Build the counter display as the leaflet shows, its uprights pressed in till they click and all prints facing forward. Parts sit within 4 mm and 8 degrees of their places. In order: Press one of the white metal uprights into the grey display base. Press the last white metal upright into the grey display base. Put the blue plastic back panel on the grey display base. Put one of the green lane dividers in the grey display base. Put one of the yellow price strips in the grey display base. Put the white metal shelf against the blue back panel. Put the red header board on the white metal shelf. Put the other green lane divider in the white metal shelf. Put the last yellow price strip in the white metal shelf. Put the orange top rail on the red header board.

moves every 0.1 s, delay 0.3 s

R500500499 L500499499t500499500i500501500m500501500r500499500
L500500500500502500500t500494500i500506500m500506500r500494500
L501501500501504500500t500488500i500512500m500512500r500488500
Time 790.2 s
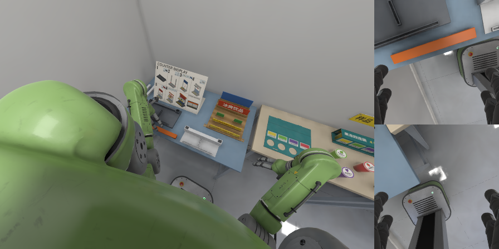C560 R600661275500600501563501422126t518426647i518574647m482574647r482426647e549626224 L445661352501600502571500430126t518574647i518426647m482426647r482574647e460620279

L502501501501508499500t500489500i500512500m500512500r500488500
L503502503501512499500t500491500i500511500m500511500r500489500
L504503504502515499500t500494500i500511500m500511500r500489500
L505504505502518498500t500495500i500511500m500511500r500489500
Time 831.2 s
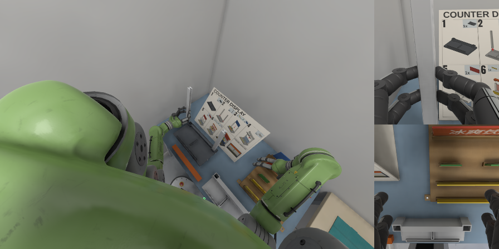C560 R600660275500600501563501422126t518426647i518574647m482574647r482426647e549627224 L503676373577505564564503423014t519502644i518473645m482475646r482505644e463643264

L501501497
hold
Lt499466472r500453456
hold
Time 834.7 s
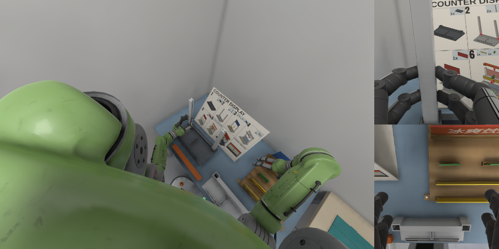C560 R600660276500600502563501423126t518426647i518574647m482574647r482426647e549627225 L506687368575500566566507425014t519502644i518473645m482476645r482505644e463644264

L500497500500500500500
hold
hold
Rt500505500i500495500m500495500r500505500 Lt500480487i500533487m500535485r500470480
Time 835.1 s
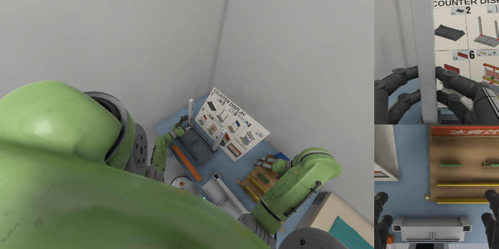C560 R600660275500600501563501422126t518426647i518574647m482574647r482426647e549626224 L506687366575501566566506425014t519502644i518473645m482475645r482505644e463644261

Rt500511500i500489500m500489500r500511500 Lt501500500i500501500m500501500r500499500
Rt500511500i500489500m500489500r500511500 Lt500501500i500499500m500499500r500501500
Rt500509499i500489499m500489499r500511499 Lt500501500i500499500
Rt500507500i500489500m500489500r500511500 Lt500501499i500499500m500499500r500501499
Rt500506500i500489500m500489500r500511500 Lt500502499i500499500m500499500r500501499
Rt500506500i500488500m500488500r500512500 Lt500515500i500492500m500492500r500514500
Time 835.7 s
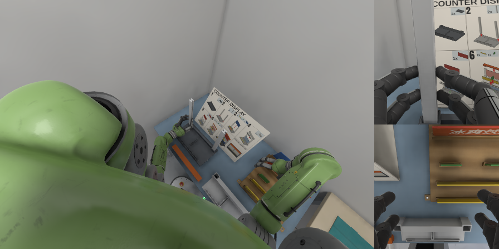C560 R600660275500600501563501422109t518437647i518562647m482562647r482438647e549627224 L506687366575501566566506425019t519505645i518470646m482473646r482507645e463644261

Rt500506500i500489500m500489500r500511500 Lt500527501i500485500m500484500r500525501
Rt500507500i500489500m500489500r500511500 Lt500527502i500482501m500482501r500527502
Rt500508500i500488500m500488500r500512500 Li500488500m500488500r500518501
Rt500509500i500488500m500488500r500512500 Li500495500m500496500
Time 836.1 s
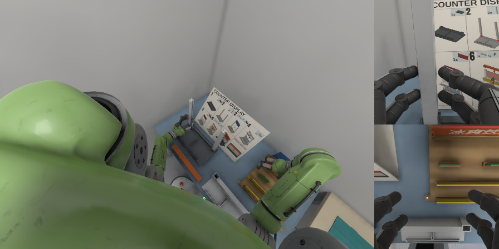C560 R600660275500600501563501422087t518446647i518549647m482549647r482451647e549627224 L506686367575501566566506425032t519514645i518466646m482468646r482514645e463644261

Rt500509500i500488500m500488500r500512500 Li500501500m500502500r500502500
Rt500509500i500488500m500488500r500512500 Li500503500m500504500
Rt500511500i500488500m500488500r500512500 Li500505500m500505500
Rt500512500i500494500m500494500r500506500 Li500505500m500505500
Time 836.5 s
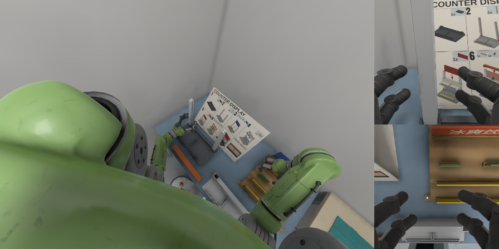C560 R600660275500600501563501422064t518455647i518535647m482535647r482465647e549627224 L506687367575501566566506425068t519536646i518452646m482455647r482536646e463644261

Rt500512500i500494500m500494500r500506500 Li500505500m500505500
Rt500512500 Li500505500m500505500
Rt500505499i500491498m500491498r500509498 Li500505500
Rt500519493i500471487m500471487r500529487 Li500505500
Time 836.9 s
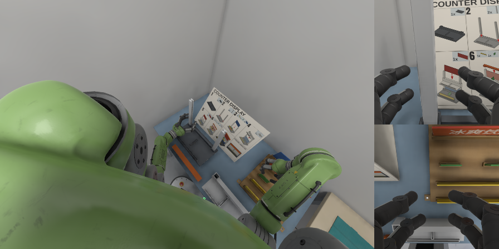C560 R600660275500600501563501422039t518469647i518524647m482524647r482476647e549627224 L506687367575501566566506425064t519536646i518457646m482460647r482536646e463644261

Rt500503500i500501500m500501500r500499500
R501500500499500499500t500512496i500488495m500488495r500512495 L497500496
R502500501499500497500t500494503i500515506m500513505r500487505 L492500492
R505500501497500493500t500495502e500500500 L484499488500500501500
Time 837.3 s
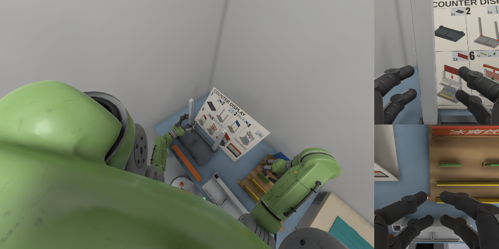C560 R600660275500600501563501422005t518485643i518506641m482507642r482493642e549627224 L506687367575501566566506425058t519536646i518462646m482464647r482536646e463644261

R508500502496501489500e499500500 L475497486501500504500
R511499504495502486500e500502500 L464494485501501508500
R513498506495502483500e500501501 L455492486501502513500e516498494
R514497507494501482500e500501500 L449491486501502517500e518500499
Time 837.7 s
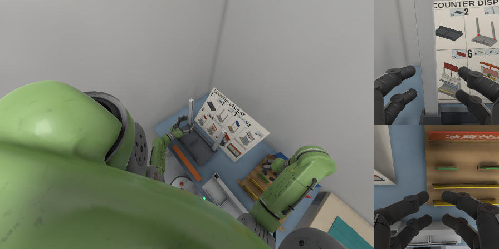C560 R602661276507600498563494422019t518482646i518517646m482517646r482483646e549628224 L501687363575502566566507425057t519536646i518464646m482464647r482536646e464644259

R514498507494501481500e500504501 L447492484500502519500e517500503
R515496506496502481500 L446492480499502519500e514498508
R515496504497503481500 L447492478499502519500e510498510
R516495502497503481500 L449491477500502519500e506499512
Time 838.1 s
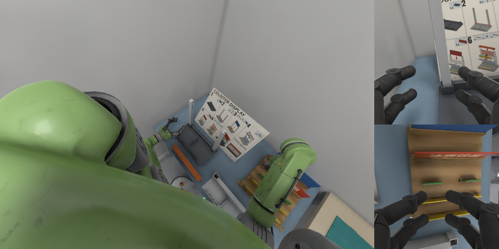C560 R608660278531595490557473422023t518480646i518520647m482519647r482481647e549628224 L482684357575516564561521424057t519536646i518464646m482464647r482536646e470642257

R516495501498502481500 L450491476501503519500e502500514
R516495501498502480500 L452492476501504518500e496500515
R516495501498502480500 L456492477501504517500e492500514
R516495500499501481500 L465494482501504513500e491501511
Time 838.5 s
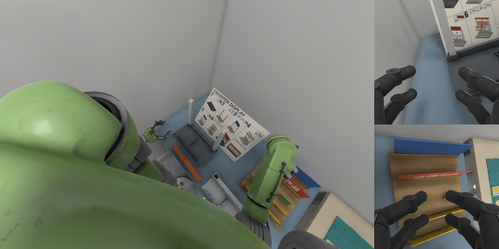C560 R616658280555582483544455422023t518480646i518520647m482519647r482481647e549631225 L460682347569536562551536422057t519536646i518464646m482464647r482536646e475642260

R517495499500499481500 L476496487500503509500e492501508
R518495499500498480500e498504494 L486497492500502505500e495501504
R519495498500498480500e496505490 Le497499502
R520497497500497481500
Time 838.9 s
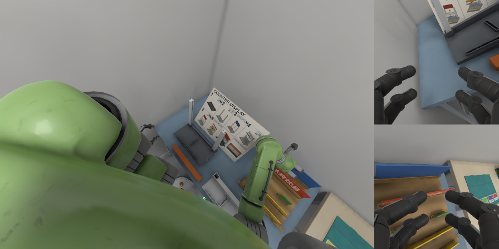C560 R623655280575563480527443422023t518480646i518520647m482519647r482481647e549634224 L444679339563549560538547421057t519536646i518464646m482464647r482536646e473641266

R521497498500495481500
R521498500500493482500 L500500500500500501500
R520501502500490484500
R520504502500487485500
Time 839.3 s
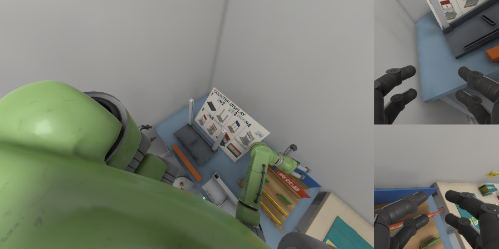C560 R632653280590539483513437423023t518480646i518520647m482519647r482481647e547636220 L441679337562551559536548420057t519536646i518464646m482464647r482536646e471641267

R519506503499485487500
R518507505499484489500
R517508506499483491500 L500499499
R515509507498481493500
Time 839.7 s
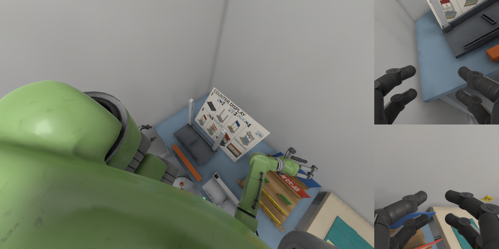C560 R641653282598517498510435425023t518480646i518520647m482519647r482481647e545638215 L441679338562552559536549420057t519536646i518464646m482464647r482536646e471641267

R513509509497481496500
R511508509497481498500
R511506508497480498500
R510503507497480498500
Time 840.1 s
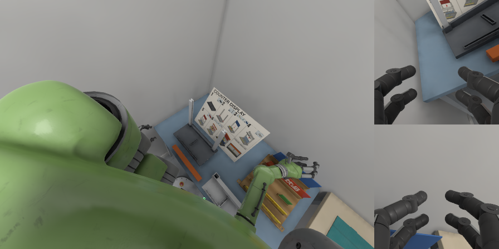C560 R648656286597506523521431430023t518480646i518520647m482519647r482481647e541639212 L441679338562552559535549420057t519536646i518464646m482464647r482536646e471641267

R508499506496481498500
R507495506495482497500
R507492505494482496500
R506490504494482496500
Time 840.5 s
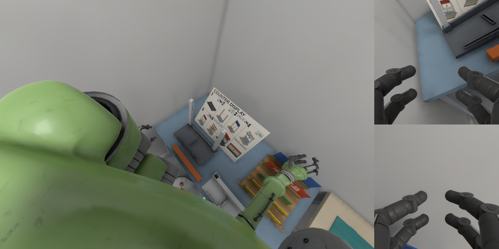C560 R652658291587505549537427442023t518480646i518520647m482519647r482480647e537640214 L441679338562552559536549420057t519536646i518464646m482464647r482536646e471641267

R505490503493482495500
R504491501492482495500
R504491498491483495500
R503491496490484494500
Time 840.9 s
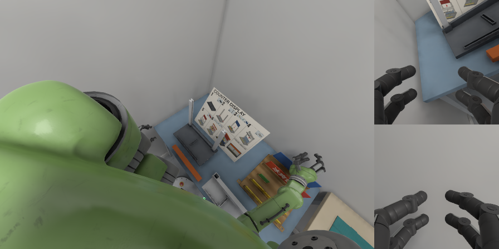C560 R654655293572506569545421459023t518480646i518520647m482519647r482480647e538643218 L441679337562552559535549420057t519536646i518464646m482464647r482536646e471641267

R502491495489484494500
R503492494489485494500
R503494493489485495500
R503497492488485497500
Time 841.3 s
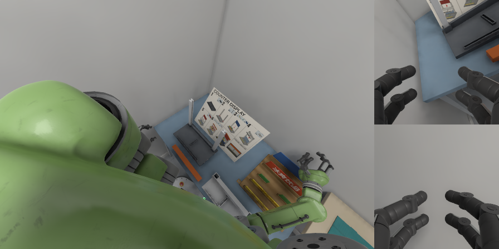C560 R655651293555511583546413481023t518480646i518520647m482519647r482480647e545643222 L441679338562552559536549420057t519536646i518464646m482464647r482536646e471641267

R504500491486486499500
R504504490485487501500
R505507489484488502500
R505509489484490504500
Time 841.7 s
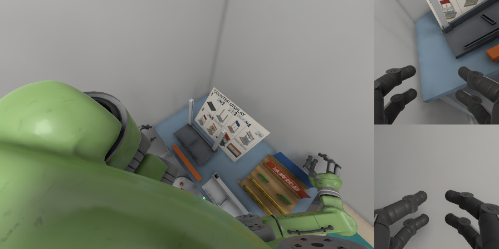C560 R656650290537522590541409506023t518480646i518520647m482520647r482480647e555642224 L441678338562552559535549420057t519536646i518464646m482464647r482536646e471641267

R505510490484491505500
R504512493484493508500
R503513496484496510500
R501514498484498511500
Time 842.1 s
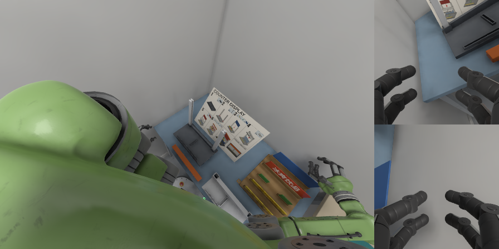C560 R658654286521544587542415532023t518480646i518520647m482520647r482480647e568640225 L441678338562552559535549420057t519536646i518464646m482464647r482536646e471641267

R501515499485499512500
R501515500485500513500
R501514501485501513500e523492510 Le500499500
R500513501485501512500
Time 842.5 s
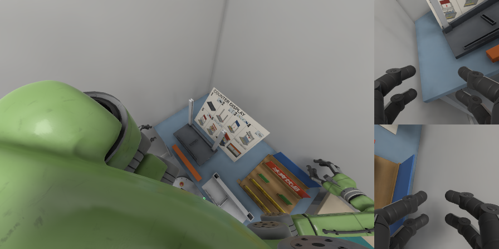C560 R659661284508565576551432553023t518480646i518520647m482520647r482480647e578636227 L441678338562552559535549420057t519536646i518464646m482464647r482536646e471641267

R499511502486503511500
R497509503487504510500
R496508504487505508500
R495508505487505508500
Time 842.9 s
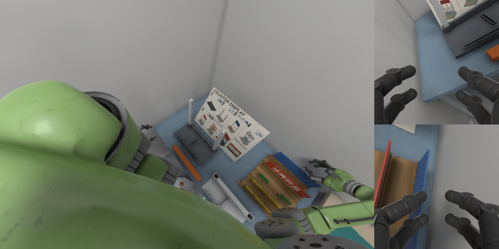C560 R659667284495580560562455564023t518480646i518520647m482520647r482480647e587632230 L441678338562552559535549420057t519536646i518464646m482464647r482536646e471641267

R494507505488505508500
R495507505488505508500
R496508505488505507500
R495513504489505507500
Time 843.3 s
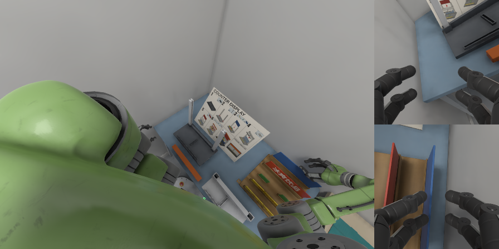C560 R658671285488589545571476566023t518480646i518520647m482520647r482480647e591628235 L441678337562552559535549420057t519536646i518464646m482464647r482536646e471641267

R495521503490504506500
R497523502493503504500
R498520501
R499514499
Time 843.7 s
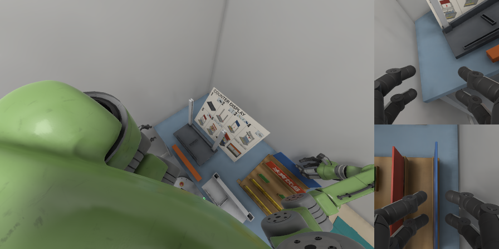C560 R656677287481593531578496563023t518480646i518520647m482520647r482480647e595624240 L441678337562552559535549420057t519536646i518464646m482464647r482536646e471641267

hold
hold
R499499500
hold
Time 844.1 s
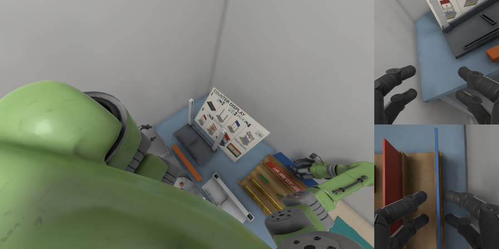C560 R655685287479594527579500561023t518480646i518520647m482520647r482480647e597624242 L441678337562552559535549420057t519536646i518464646m482464647r482536646e471641267

hold
hold
R498498499
hold
hold
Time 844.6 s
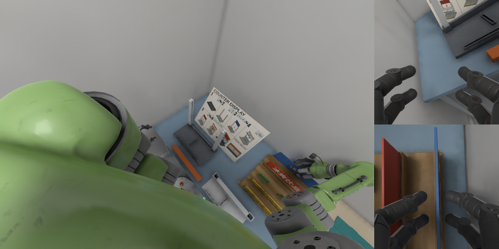C560 R655685287479594527579500561023t518480646i518520647m482520647r482480647e597624242 L441678337562552559535549420057t519536646i518464646m482464647r482536646e471641267

hold
R500499500t500502500i500497500m500497500r500503500
R501500500t500505500i500495500m500495500r500505500
Ri500495500m500495500r500505500
R500499500t500505500i500495500m500495500r500505500
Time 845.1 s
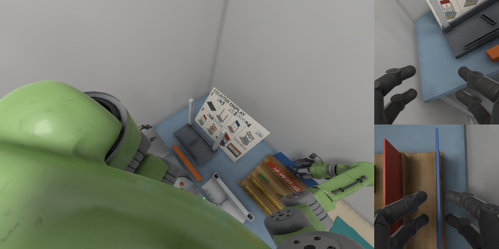C560 R655684287479594527579500561023t518480646i518520647m482520647r482480647e596624242 L441678337562552559535549420057t519536646i518464646m482464647r482536646e471641267

Rt500505500i500495500m500495500r500505500
Ri500495500m500495500r500505500
Rt500505500i500494500m500495500r500505500
Rt500505500i500494500m500495500r500505500
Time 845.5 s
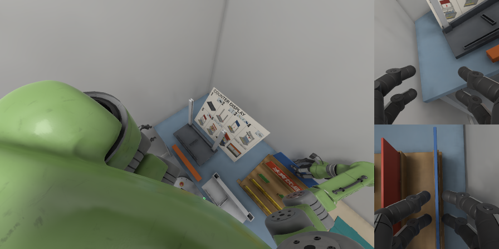C560 R655685288479594527579500561013t518485646i518515647m482515647r482485647e597624242 L441678337562552559535549420057t519536646i518464646m482464647r482536646e471641267

Ri500494500m500495500r500505500
Rt500501500i500497499m500498499r500502499
Rt500510495i500483491m500484492r500516492
Rt500520488i500470481m500471482r500529482
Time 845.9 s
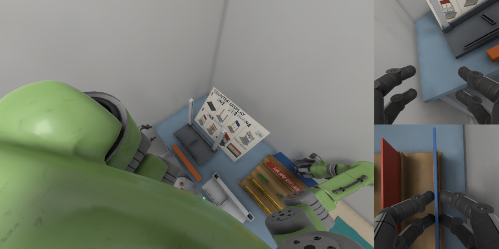C560 R656685288479594527579500561002t518491647i518509647m482509647r482491647e597624242 L441678337562552559535549420057t519536646i518464646m482464647r482536646e471641267

Rt500527483i500463473m500463474r500537474
R499498499t500525484i500464474m500465475
R499492499
R499485499
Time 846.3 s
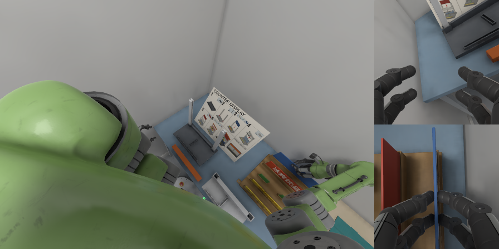C560 R655685288479594527579500561000t518492646i518507646m482507646r482493646e597624242 L441678337562552559535549420057t519536646i518464646m482464647r482536646e471641267

R498476500
R496469500
R489462503
R481457506501500499500
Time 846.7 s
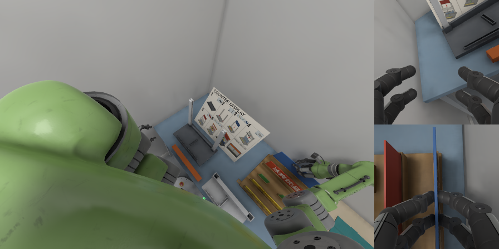C560 R655682287479594527579500561000t518493645i518506646m482507646r482493646e597624242 L441678337562552559535549420057t519536646i518464646m482464647r482536646e471641267

R473455510502501497500
R469454512503502496500
R468455515505502496500
R467457517506502495500e474487497 Le500501500
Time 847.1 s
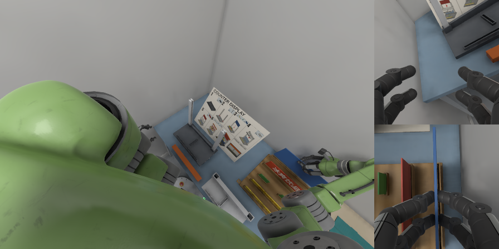C560 R651667289480594528579499561000t518493645i518506646m482507646r482493646e593622242 L441678337562552559535549420057t519536646i518464646m482464647r482536646e471641267

R467459520506502495500
R466460521507502496500
R466462523509502496500
R465463525510502496500
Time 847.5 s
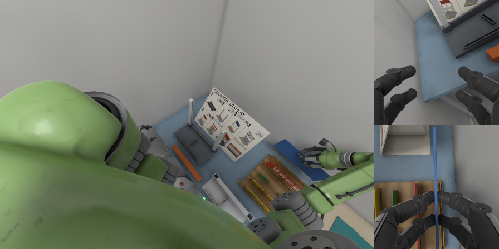C560 R639649295489593534581488558000t518493645i518506646m482507646r482493646e583619241 L441678337562552559536549420057t519536646i518464646m482464647r482536646e471641267

R464465526510502496500
R464468527510502497500
R463470528510501498500e486504503
R462473528510501499500e489504504
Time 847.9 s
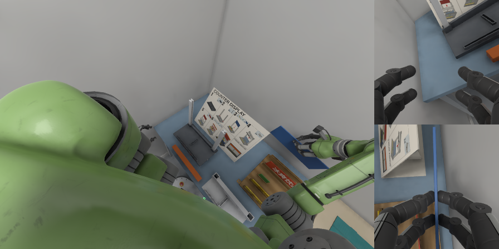C560 R625633305497589545581476553000t518493645i518506646m482507646r482493646e573617240 L441679337562552559535549420057t519536646i518464646m482464647r482536646e471641267

R461476528509500501500e490503506 Le499499501
R460478529508499502500e491501508
R458480529506498503500
R457484528503498504500
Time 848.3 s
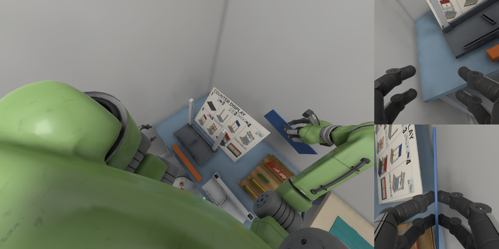C560 R610619318502582557581466547000t518493645i518506646m482507646r482493646e567617241 L441678337562552559535549420057t519536646i518464646m482464647r482536646e471641267

R455486527500497505500
R453489526497496506500
R452491524493496507500
R451494521490496506500e492479526
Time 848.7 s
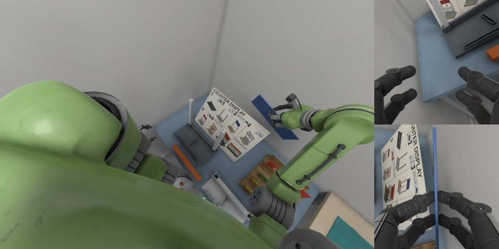C560 R592611331498577563582465545000t518493645i518506646m482507646r482493646e563616245 L441678337562552559535549420057t519536646i518464646m482464647r482536646e471641267

R449496518487495505500
R448498516486495505500
R447498513485496503500
R446498509486497502500
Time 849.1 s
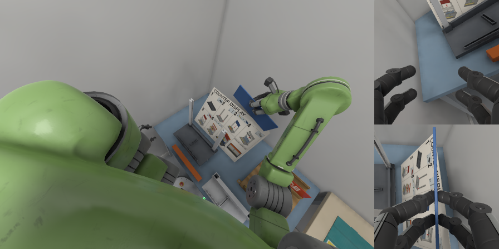C560 R572608341488583555582477553000t518493645i518506646m482507646r482493646e560609254 L441678337562552559536549420057t519536646i518464646m482464647r482536646e471641267

R445499506488498501500
R446500504490498500500
R451498501493498500500e480487513
R458497499496499500500
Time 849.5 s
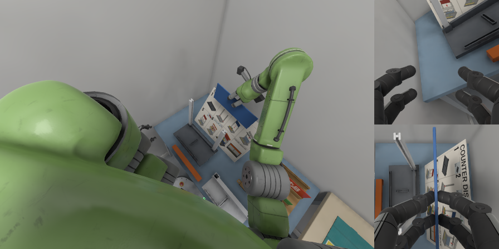C560 R549608347481592535579493561000t518493645i518506646m482507646r482493646e553596263 L441678337562552559536549420057t519536646i518464646m482464647r482536646e471641266

R469497498
R480497498
R491498498
hold
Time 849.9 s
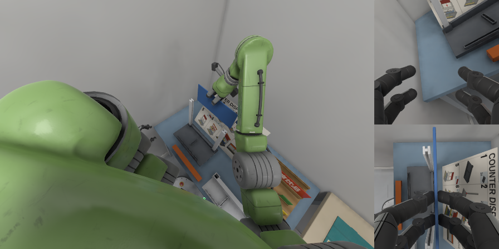C560 R528608348482595523578500563000t518493645i518506646m482507646r482493646e545590268 L441678337562552559536549420057t519536646i518464646m482464647r482536646e472641266

hold
hold
hold
hold
